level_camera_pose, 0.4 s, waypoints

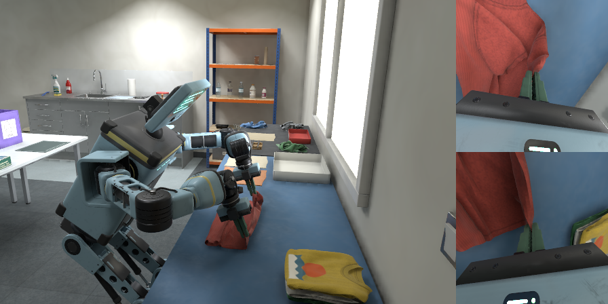R 67 599 1076, 39 92 -7, 90 -40 -16, 4. L 118 563 1364, 31 95 -5, 94 -31 -15, 4. Base. Camera 662, 0 27 96, 100 -2 0
R517650519539592493590460484004 L529641591531595495594469485004 B500500500

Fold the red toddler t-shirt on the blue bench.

R513651520549587490585450485005 L520646593541591493590459485005
